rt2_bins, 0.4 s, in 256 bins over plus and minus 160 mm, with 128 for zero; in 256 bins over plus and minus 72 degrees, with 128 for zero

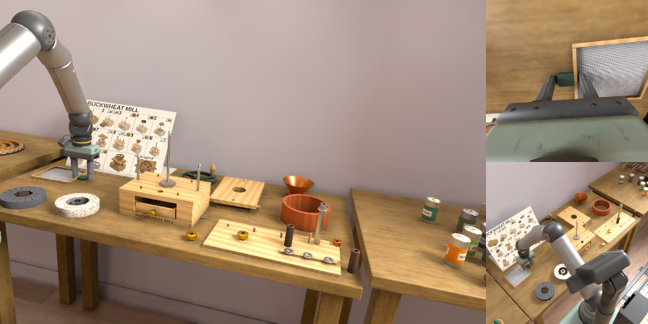R 586 30 15, -1 0 -100, -2 100 0, 48. Base. Camera -476 -740 499, 94 16 -30, 20 -97 10

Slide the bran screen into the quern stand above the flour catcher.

0 128 128 128 128 128 128 254 128 128 128
